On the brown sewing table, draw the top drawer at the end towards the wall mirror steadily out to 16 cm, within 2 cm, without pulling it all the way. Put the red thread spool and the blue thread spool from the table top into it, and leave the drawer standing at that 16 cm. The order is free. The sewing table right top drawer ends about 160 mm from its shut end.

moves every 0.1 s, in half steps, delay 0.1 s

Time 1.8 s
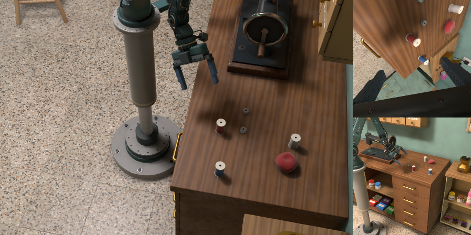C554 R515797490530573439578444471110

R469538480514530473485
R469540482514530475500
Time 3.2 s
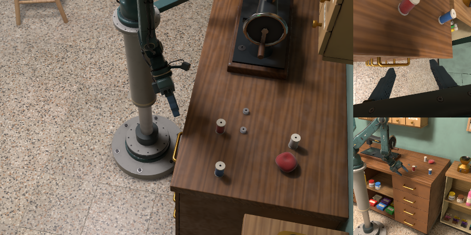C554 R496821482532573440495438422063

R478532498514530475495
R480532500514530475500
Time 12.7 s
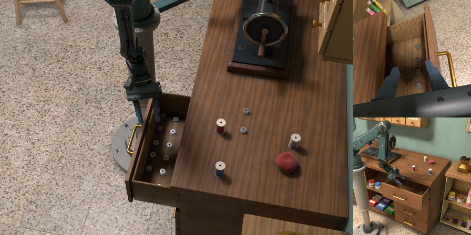C554 R480825478518572433403525501057

R617452497485476509506
R617456497487476509500
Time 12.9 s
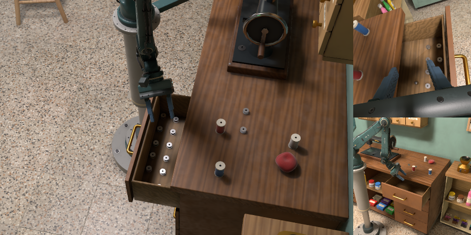C554 R491821478521569431403521491063

R617460497487478511503
R618468499487480513500
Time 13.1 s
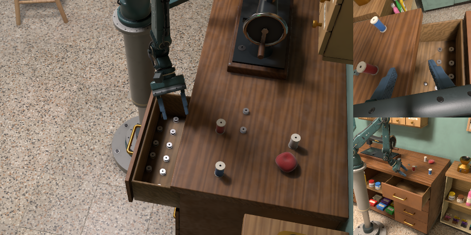C554 R503816478525567430403518483066

R616478499487484515500
R612490499489486517500
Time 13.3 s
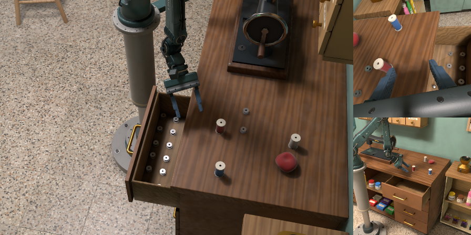C554 R511814478526565429404514477066

R594500499491490517500
R570506499493494513500
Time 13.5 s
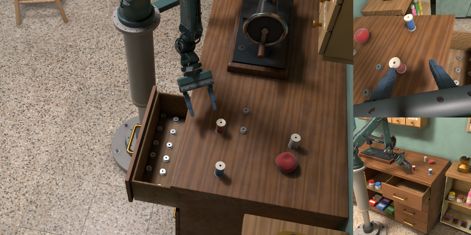C554 R525813478526564427404506471066

R542506499495496508500
R518504499498498504500
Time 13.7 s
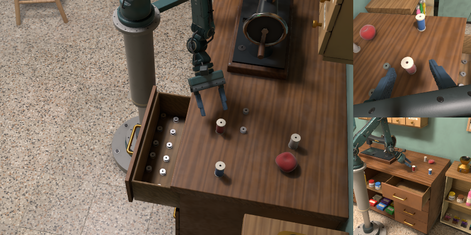C554 R531813478524563426405501469066

hold
hold
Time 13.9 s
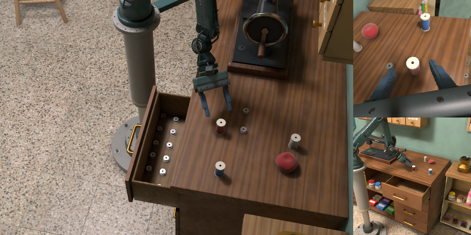C554 R533813477524563426405500469066

R503518488
R506536478
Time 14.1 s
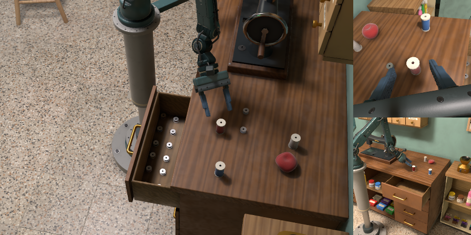C554 R533813477524563426405500469066

R508550471
R510550471
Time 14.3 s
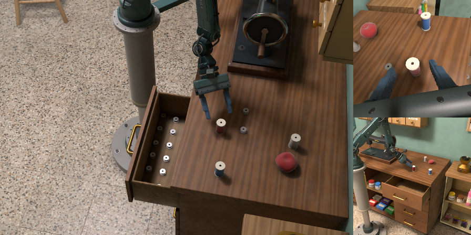C554 R533817475524563426405500469066

R508540475
R505528482
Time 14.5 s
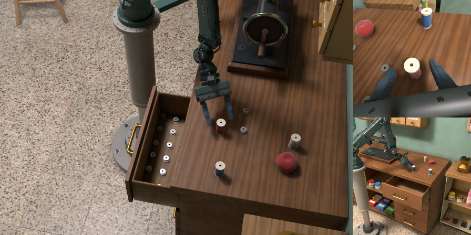C554 R534823472524563426405500469066

R503514490
hold
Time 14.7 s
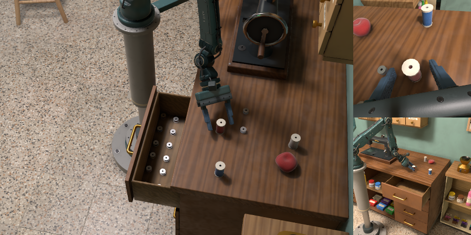C554 R535825470524563426405500469066

hold
R500500500500500500460
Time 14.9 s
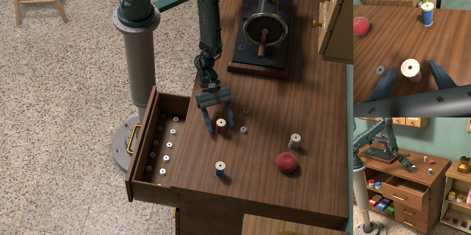C554 R535825470524563426405500469066

R500500500500500500460
R500500500500500500460
R500500500500500500460
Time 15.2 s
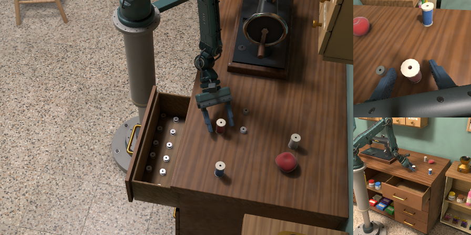C554 R535825470524563426405500469045

R500500500500500500465
hold
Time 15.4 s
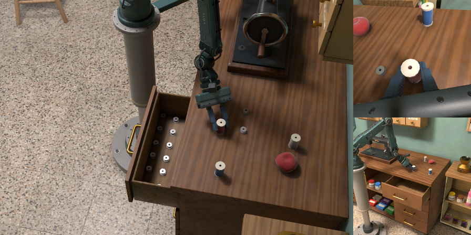C554 R535825470524563426405500469029

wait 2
R496486500502502500500
R486472499504506500500
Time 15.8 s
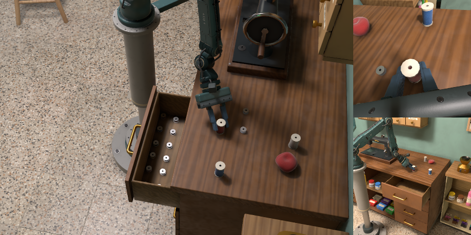C554 R535825470524563426405500469029

R454464494506514500500
R421468488508520503500
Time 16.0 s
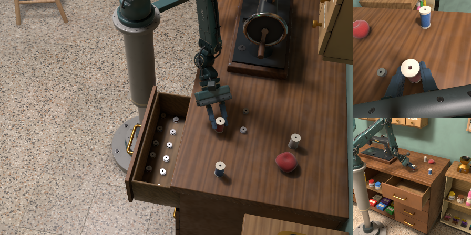C554 R531821470521565427404501473029

R397472480506524504500
R392480474504526506500
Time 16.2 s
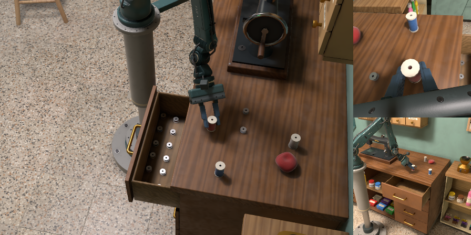C554 R522818468515567427402500480029

R390494469500526504500
R390510471500528504500
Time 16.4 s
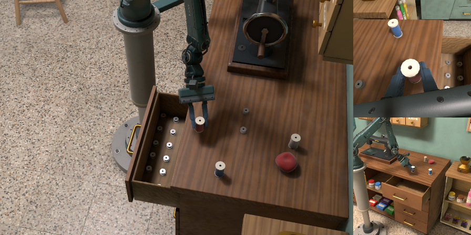C554 R511817465507567426401498489029

R392528474500528504500
R398538474498526502500
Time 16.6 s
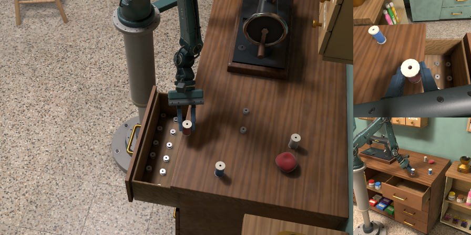C554 R500819462499567426400497498029

R406546473496524502500
R414546473494524500500
